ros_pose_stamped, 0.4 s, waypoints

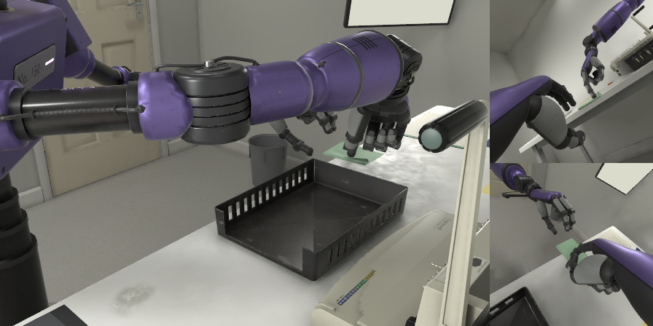R 937 47 782, -17 -3 -98, 33 94 -8, 0, tips 57 136 165, 50 192 212, 9 70 112, -17 66 102, -39 66 95. L 882 319 762, 65 -45 -61, -50 34 -80, 83, tips 26 -28 217, 42 -137 219, 11 -136 219, -17 -71 115, -37 -68 105. Camera 613 -1141 1306, 3 92 -39, 100 -4 -2
right_pose: {position: {x: 0.9369, y: 0.0466, z: 0.7822}, orientation: {x: -0.173, y: -0.981, z: 0.029, w: 0.084}}
right_gripper: {position: 0.0000}
right_thumb: {thumb_x: 0.0575, thumb_y: 0.1363, thumb_z: 0.1650}
right_index: {index_x: 0.0504, index_y: 0.1918, index_z: 0.2119}
right_middle: {middle_x: 0.0094, middle_y: 0.0702, middle_z: 0.1121}
right_ring: {ring_x: -0.0174, ring_y: 0.0661, ring_z: 0.1024}
right_little: {little_x: -0.0387, little_y: 0.0658, little_z: 0.0952}
left_pose: {position: {x: 0.8816, y: 0.3194, z: 0.7621}, orientation: {x: -0.416, y: 0.794, z: -0.394, w: 0.205}}
left_gripper: {position: 0.0826}
left_thumb: {thumb_x: 0.0264, thumb_y: -0.0275, thumb_z: 0.2175}
left_index: {index_x: 0.0415, index_y: -0.1368, index_z: 0.2194}
left_middle: {middle_x: 0.0106, middle_y: -0.1358, middle_z: 0.2190}
left_ring: {ring_x: -0.0171, ring_y: -0.0705, ring_z: 0.1155}
left_little: {little_x: -0.0370, little_y: -0.0684, little_z: 0.1046}

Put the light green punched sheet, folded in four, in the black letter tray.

right_pose: {position: {x: 0.9364, y: 0.0469, z: 0.7815}, orientation: {x: -0.172, y: -0.981, z: 0.033, w: 0.084}}
right_thumb: {thumb_x: 0.0574, thumb_y: 0.1364, thumb_z: 0.1648}
right_index: {index_x: 0.0503, index_y: 0.1913, index_z: 0.2120}
right_middle: {middle_x: 0.0094, middle_y: 0.0703, middle_z: 0.1120}
right_ring: {ring_x: -0.0176, ring_y: 0.0654, ring_z: 0.1026}
right_little: {little_x: -0.0380, little_y: 0.0656, little_z: 0.0959}
left_pose: {position: {x: 0.8773, y: 0.3100, z: 0.7619}, orientation: {x: -0.407, y: 0.779, z: -0.423, w: 0.222}}
left_gripper: {position: 0.0505}
left_thumb: {thumb_x: 0.0264, thumb_y: -0.0421, thumb_z: 0.2175}
left_index: {index_x: 0.0415, index_y: -0.1168, index_z: 0.2194}
left_middle: {middle_x: 0.0105, middle_y: -0.1158, middle_z: 0.2190}
left_ring: {ring_x: -0.0172, ring_y: -0.0705, ring_z: 0.1151}
left_little: {little_x: -0.0365, little_y: -0.0684, little_z: 0.1045}
